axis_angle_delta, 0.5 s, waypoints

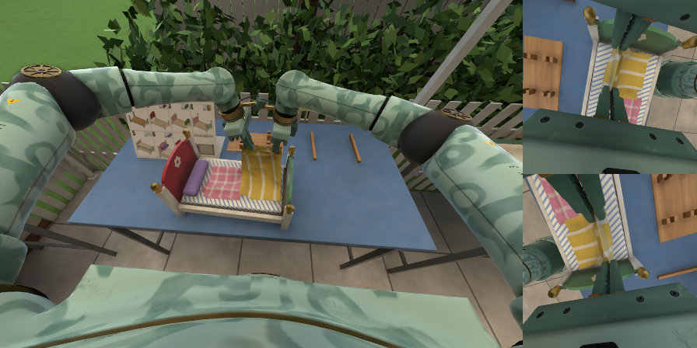R 525 -9 1054, 2 13 -99, 100 -7 1, 3. L 529 77 1056, -1 -32 -95, -100 6 -1, 4. Base. Head 4 54. Camera 105 6 1484, 58 4 -81, 8 -100 0

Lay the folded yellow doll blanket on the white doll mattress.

right position: 3.5 -0.3 -2.3; rotation: -0.05 -0.99 -0.11 4.7; gripper: 0.0
left position: 3.4 -0.1 -2.3; rotation: -0.02 -1.00 0.04 4.7; gripper: 0.6
base: 0.0 0.0 0.0
